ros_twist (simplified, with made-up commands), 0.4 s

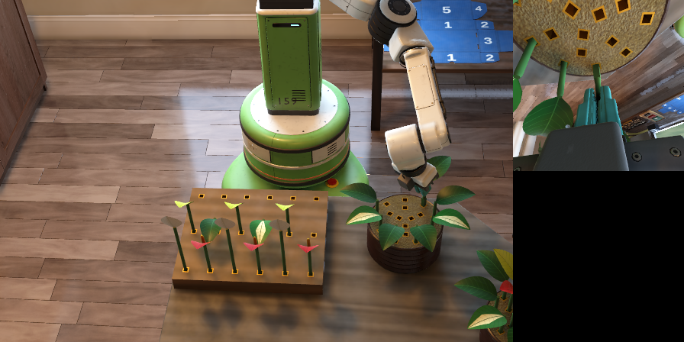R 732 393 929, -29 26 -92, -65 -76 -1, 7. Base. Camera 2089 247 2351, -70 -13 -71, -11 99 -8

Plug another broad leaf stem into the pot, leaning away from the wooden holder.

twist: {linear: {x: 0.000, y: -0.002, z: -0.022}, angular: {x: 0.00, y: -0.01, z: 0.01}}
gripper: {position: 0.000}
cmd_vel: {linear: {x: 0.000, y: 0.000}, angular: {z: 0.000}}
